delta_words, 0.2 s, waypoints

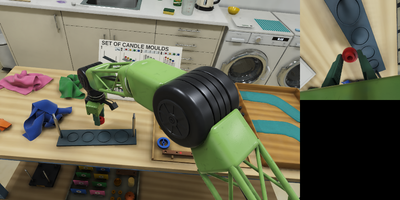R -170 698 596, 0 100 0, -18 0 -98, 40. Base. Camera 760, 5 68 73, 100 -8 0

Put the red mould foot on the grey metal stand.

R left 46 up 3 near 24 cw 2 close 10 B500500500
